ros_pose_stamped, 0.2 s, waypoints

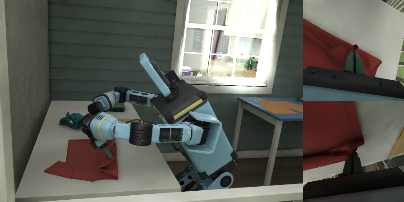R 437 -178 846, -55 1 -83, -14 -99 8, 3. L 499 136 867, -54 0 -84, -14 99 9, 3. Base. Camera 665 1451 1514, -26 -93 -26, -97 25 8
right_pose: {position: {x: 0.4370, y: -0.1783, z: 0.8464}, orientation: {x: 0.954, y: -0.080, z: -0.289, w: 0.017}}
right_gripper: {position: 0.0031}
left_pose: {position: {x: 0.4985, y: 0.1359, z: 0.8668}, orientation: {x: 0.080, y: -0.956, z: -0.024, w: 0.281}}
left_gripper: {position: 0.0033}
base: {forward: 0.0000, left: 0.0000, turn_left: 0.000}

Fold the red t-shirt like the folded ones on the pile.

right_pose: {position: {x: 0.4297, y: -0.1793, z: 0.8522}, orientation: {x: 0.957, y: -0.139, z: -0.251, w: 0.030}}
right_gripper: {position: 0.0012}
left_pose: {position: {x: 0.4818, y: 0.1359, z: 0.8897}, orientation: {x: 0.139, y: -0.958, z: -0.036, w: 0.247}}
left_gripper: {position: 0.0000}
base: {forward: -0.0002, left: -0.0001, turn_left: 0.000}
